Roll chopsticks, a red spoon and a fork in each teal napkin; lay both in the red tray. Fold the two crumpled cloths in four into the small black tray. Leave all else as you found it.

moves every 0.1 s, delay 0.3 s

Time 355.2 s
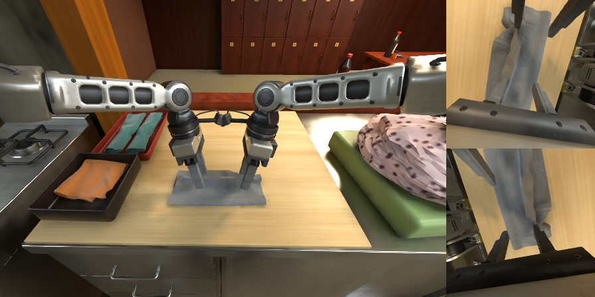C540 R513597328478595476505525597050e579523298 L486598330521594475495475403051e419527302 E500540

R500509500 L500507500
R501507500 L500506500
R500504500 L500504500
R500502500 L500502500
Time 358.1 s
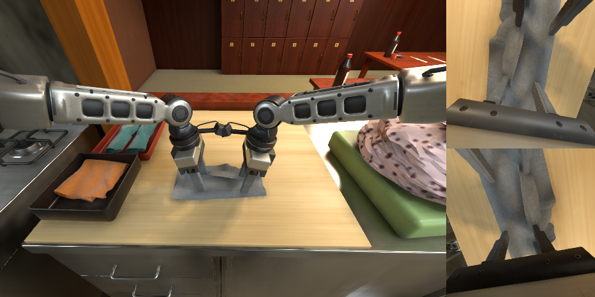C540 R514604333479598497505504600050e580523297 L486604335522597495495496400051e417527301 E500540

L500502500500500500496
hold
L500501499499500500503
hold
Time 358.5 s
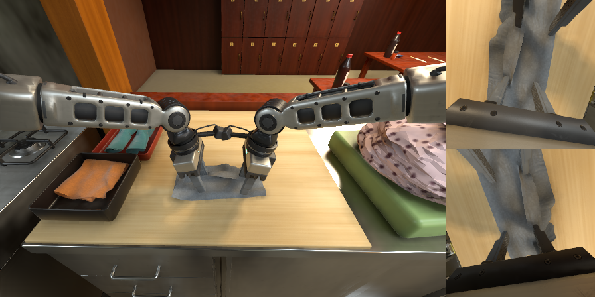C540 R513604333479598501505500600050e581522297 L486604335523597499495500400047e415526300 E500540

hold
hold
R500502500500500500526 L500502500500500501526
hold
hold
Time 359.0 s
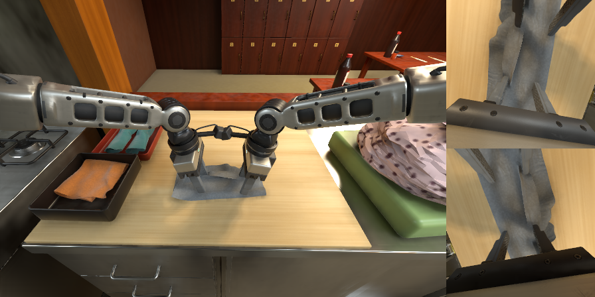C540 R513604333479598501505500600050e581522297 L486604335523597499495500400050e415526300 E500540

hold
hold
hold
hold
